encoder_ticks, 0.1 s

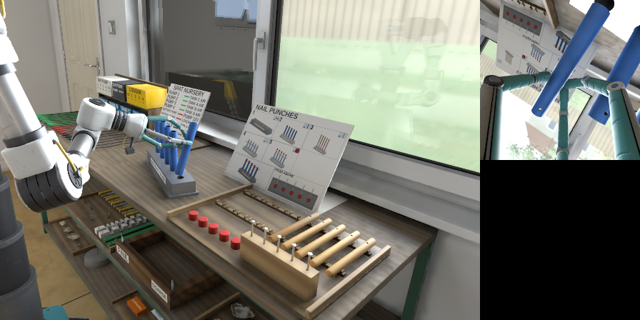R joints 13 14 -65 103 -51 -84 -10, 556 -38 175, 90 -25 -35, 26 96 -3, 17, tips 0 -22 199, 4 10 195, -4 10 195. Torso joints 473. Base. Camera 27 -999 509, 58 74 -34, 80 -60 4
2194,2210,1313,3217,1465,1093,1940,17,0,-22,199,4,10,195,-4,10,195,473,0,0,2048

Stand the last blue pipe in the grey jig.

2193,2207,1311,3200,1459,1095,1949,2,0,3,191,-10,-6,187,10,-6,187,473,0,0,2048
